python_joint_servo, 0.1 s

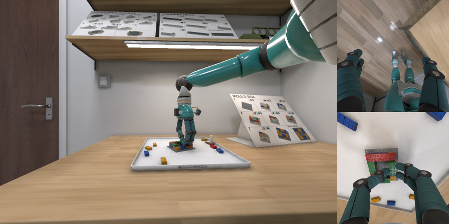R joints 94 106 -75 108 102 -78 -137, 436 -448 43, -1 0 -100, -95 33 1, 12, tips 0 -15 145, 12 14 147, -12 13 146. L joints 138 69 -84 103 -63 95 -26, 470 156 219, 0 0 -100, 0 -100 0, 126, tips 0 75 145, 12 -74 147, -12 -74 147. Torso joints 384. Base. Head -46 0. Camera 158 -65 160, 70 -72 0, -72 -70 0
right.servo_j([1.634, 1.858, -1.308, 1.889, 1.783, -1.355, -2.389])
right.gripper.move(0.012)
right.move_thumb(0.000, -0.015, 0.145)
right.move_index(0.012, 0.014, 0.147)
right.move_middle(-0.012, 0.013, 0.146)
left.servo_j([2.407, 1.212, -1.473, 1.803, -1.104, 1.661, -0.451])
left.gripper.move(0.126)
left.move_thumb(0.000, 0.075, 0.145)
left.move_index(0.012, -0.074, 0.147)
left.move_middle(-0.012, -0.074, 0.147)
torso.move(0.384)
base.move(0.000, 0.000, 0.000)
head.move(-0.800, -0.001)

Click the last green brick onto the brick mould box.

right.servo_j([1.623, 1.855, -1.313, 1.890, 1.777, -1.339, -2.387])
right.gripper.move(0.000)
right.move_thumb(0.000, -0.009, 0.143)
right.move_index(0.012, 0.009, 0.145)
right.move_middle(-0.012, 0.009, 0.145)
head.move(-0.798, -0.001)
